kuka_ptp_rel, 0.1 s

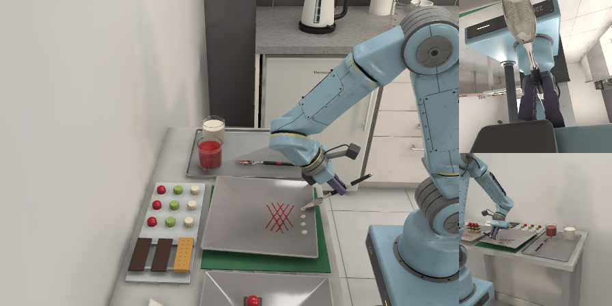R joints -3 15 -11 127 -30 97 -35, 298 -34 94, -68 4 -73, -6 -100 0, 9. Torso joints 434. Camera 507 718 728, 6 -81 -58, -100 -6 -2

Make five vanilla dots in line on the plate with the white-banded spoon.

PTP_REL {A1 0.57, A2 0.05, A3 -0.32, A4 -0.43, A5 -1.09, A6 0.89, A7 -0.91}
GRIP(0.4)
